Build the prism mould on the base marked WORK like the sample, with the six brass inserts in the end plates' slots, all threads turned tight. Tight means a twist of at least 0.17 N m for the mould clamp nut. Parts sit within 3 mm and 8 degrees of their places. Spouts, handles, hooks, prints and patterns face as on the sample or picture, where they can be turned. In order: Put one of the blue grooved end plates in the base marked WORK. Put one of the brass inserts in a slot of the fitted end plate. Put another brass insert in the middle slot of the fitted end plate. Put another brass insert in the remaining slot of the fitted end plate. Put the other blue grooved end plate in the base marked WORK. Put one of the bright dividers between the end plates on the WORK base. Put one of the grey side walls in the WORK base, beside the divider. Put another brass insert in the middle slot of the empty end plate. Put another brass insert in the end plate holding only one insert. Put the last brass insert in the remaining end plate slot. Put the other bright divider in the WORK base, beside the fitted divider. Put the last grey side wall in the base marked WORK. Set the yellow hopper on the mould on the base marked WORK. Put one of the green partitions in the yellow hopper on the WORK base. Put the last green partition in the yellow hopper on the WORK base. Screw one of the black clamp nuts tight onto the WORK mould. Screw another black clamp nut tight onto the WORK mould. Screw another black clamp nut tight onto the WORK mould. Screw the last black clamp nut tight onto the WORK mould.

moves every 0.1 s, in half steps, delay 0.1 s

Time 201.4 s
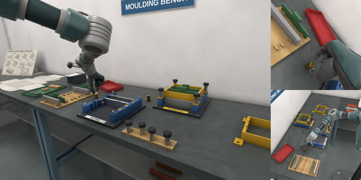C518 R440572481500600500524500597018t515524624i515570625m507543574r490540566l479539559e469495387

R496522499t500503501i500495500
R498514501t500503501i500495500
Rt500503500i500495500
Rt500505500i500495500
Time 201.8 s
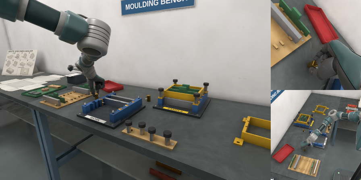C518 R440576480500600500527500596010t515528625i515563626m507543574r490540566l479539559e467497387

Rt500505500i501495500
Rt500505500i501494500
Rt500503499i501496499
Rt501507497i501492497m500501498r500500498l500500498
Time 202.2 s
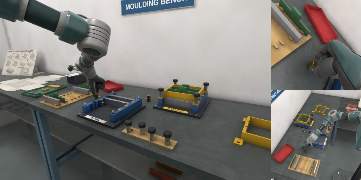C518 R440576480500600500527500596005t515531625i516560626m507543574r490540566l479539559e467497387

Rt501512496i502489495m500500497r500500497
Rm500500497l501500497
R497496499t501512496i501489496m500500497r500500497
R497482497t501512497m500500497r500500497l501501498
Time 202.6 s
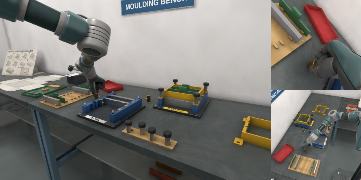C518 R440576480500600500527500596004t515532624i517558625m507543571r490540564l479539557e467497387

R498464488500502500500m500500497l501501498
R504452465500508500500m500500497r500500497l500500498
R509446436499514498500m500500497l500500498
R514448412499518498500
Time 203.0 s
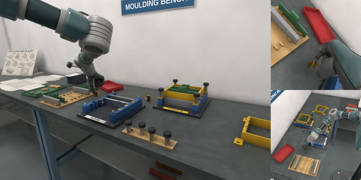C518 R440570477500600500530500596004t515532624i516559625m507544568r490540561l479540555e470494384

R517452400500520500500m500500497r500501497l500501498e539476425
R515458395498522501500e536478420
R515464395498522501500e529480420
R515484401498522501500m500501498r500501499l500501499e522488422
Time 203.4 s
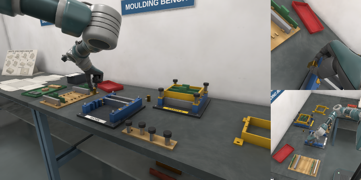C518 R444560457500600500543500590004t515532624i516559625m507544564r490541558l478541552e478490368

R512504412500518500500e512496431
R506518439499512498500
R502522468497506499500r500501499
R501516489
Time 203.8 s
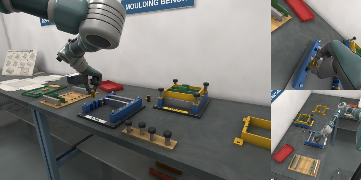C518 R447559439501600501554499584005t515532624i516559625m507545563r490542557l478542551e481489354

hold
R497500499
hold
R496498499500502500500
R496500499
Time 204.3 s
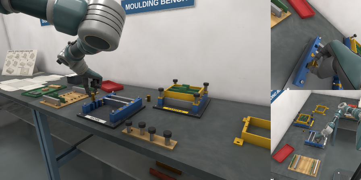C518 R447561438500600500555500583005t515532624i516559625m507545563r490542556l478542551e481490354

R496504501499502498500
R498506501499504496500
R498506501
R498508501
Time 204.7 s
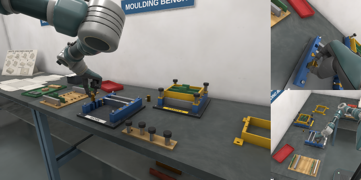C518 R447562438502600499557500582005t515532624i516559625m507545563r490542556l478542551e481491355

R497510499
R497516499
R496520499
R496524499
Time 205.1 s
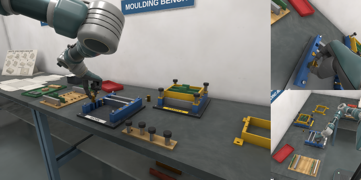C518 R447565438502600499557500582005t515532624i516559625m507545563r490542556l478542551e480492355

R498522501
R497514499
R497504499
hold
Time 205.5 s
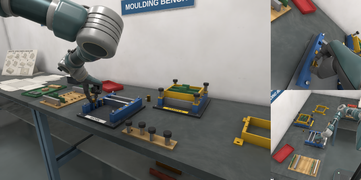C518 R447569438502600499557500582005t515532624i516559625m507545563r490542556l478542551e479494355

hold
Rt501506498i501494498
Rt499500500i500499500
R497498499t500499500i500501500
Rt500498500i500502500
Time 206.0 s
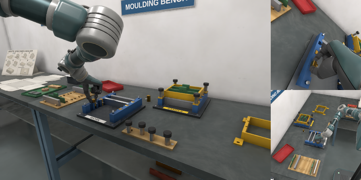C518 R447569438502600499557500582006t515531624i516560625m507545563r490542556l478542551e479494355

R498498501t500498500i500502500
R498494501t500497500i499503500
R503482501500502500500t500493500i499509500m500499504r500500503l500499501
R514470506500504500500t500494500r500499504l501498505e508478500
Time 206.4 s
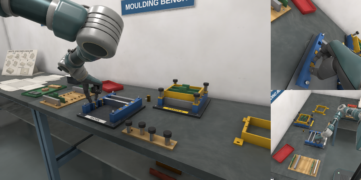C518 R447568438502600499557500582010t515528624i515563625m507545563r490542556l478542551e479494355

R541470517500508500500m499499508r500497504l500499504
R570474528500514500500m499499507r500499505l500499503
R593486536500520500500m500500506r500499505l500500502
R607492542500522500500m500500502
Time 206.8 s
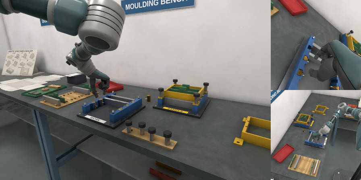C518 R461563443501600499565500576018t515523624i515571625m506543572r490540563l478540556e481489355

R612498543500522500500m500501502l500500502e503486516
R612498543502522499500r500500502e501486525
R610500543502522499500l500500502
R610500543502522499500m500500501l501499502
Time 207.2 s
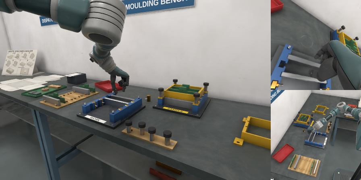C518 R482563451501600499575500566019t515523624i515571625m506543573r490540566l478540558e482487358

R612504543502524499500
R609510541502522499500
R600520540501520497500
R588526533499518498500e473512567
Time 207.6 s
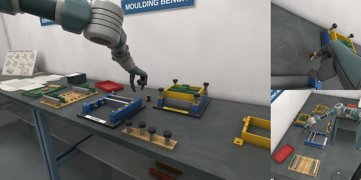C518 R506565460500600499585501553019t515523624i515571625m506543574r490540566l479539560e480488367

R557530522499514498500
R529528512
R507520502501502497500
R497506499
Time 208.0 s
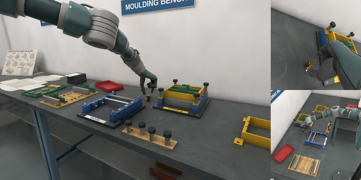C518 R517571465500600499589500546019t515523624i515571625m506543574r490540566l479539560e475491378

hold
R496500499500500500500
R497500499
hold
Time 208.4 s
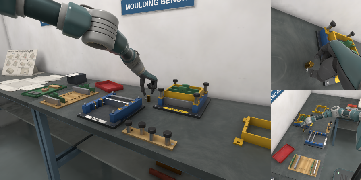C518 R517571464500600499589500546019t515523624i515571625m506543574r490540566l479539560e474491378

Rt500503500i500497500
R497504499t500505500i500494500
R496512499t500505500
R496518501t500505500i500494500
R496520499t500504500i500494500
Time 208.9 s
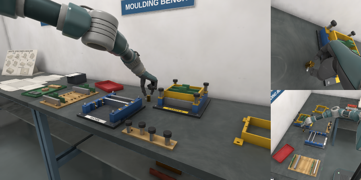C518 R517573464500600499589500546012t515527624i515566626m506543574r490540566l479539560e474492379

R497514499t500504500i501494500
Rt500504500i501494500
R497498499t500499500
Rt501504498i501495498r500500499
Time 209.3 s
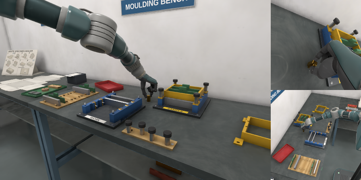C518 R518576465500600499589500546006t515531625i516561626m506543574r490540566l479539560e473494380

Rt501509497i501492497m500500497r500500497l500501498
Rt501514496i501490496l501500497
Rt501512497m500500497r500500497l501500497
Rm500500497r500500497l501500497
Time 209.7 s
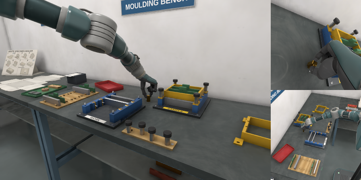C518 R517576465500600499589500546005t515531624i516559625m506544572r490540564l479539558e473494380

Rm500500497
R497494499m500500497r500500497l500500498
R493480498499496498500m500500497r500500497l500500498
R485464498499488498500
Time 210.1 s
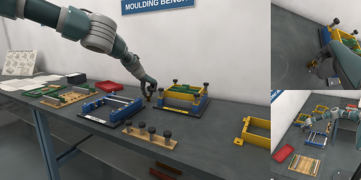C518 R517576465500600499589500546005t515532624i516559625m507544569r491540561l479539555e473494380

R467456494500468500500m500500497r499501497l500501498
R447456491500448500500e531468444
R438460490500436500500t502511497m500500497e528470449
R432466492500434500500m500501498r500501499l500501499e522472455
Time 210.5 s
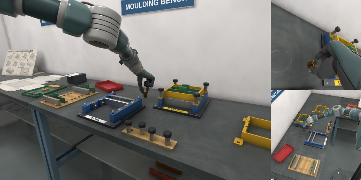C518 R511568464501600499577500564005t515532624i516559625m507544565r490540558l479540552e478489371

R432472492500432500500e516478466
R432474492501432502500e514476471
R432476492501432502500m500500499r500501499l500501499e510478480
R432476492500432500500
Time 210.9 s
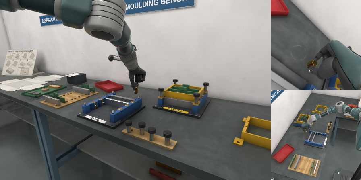C518 R498562462501600499538500593005t515532624i516559625m507545563r490541557l478541552e482483363

R432478490500432500500
R432478492500432500500r499502499
R432482492498432501500
R432488492499430503500
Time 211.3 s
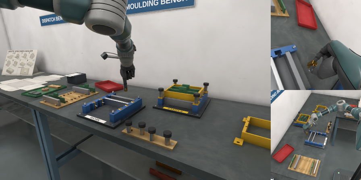C518 R485558460501600499489501599005t515532624i516559625m507545563r490542556l478542551e483481360

R432494492501430502500
R432500492500432500500
R432504492500434500500e488516535
R436510491498436501500e485514540
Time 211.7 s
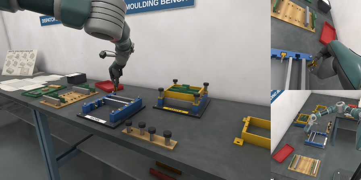C518 R471557459500600499443501582005t515532624i516559625m507545563r489543555l478542551e481485363

R452516494500452500500
R470520497500470500500
R486514496500486500500
hold
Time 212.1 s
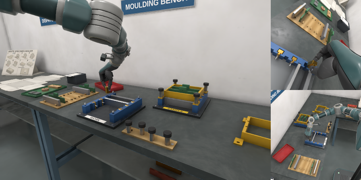C518 R461560458500600499418501557005t515532624i516559625m507545563r489543555l478542551e479488370

hold
hold
R496502501
R496506501
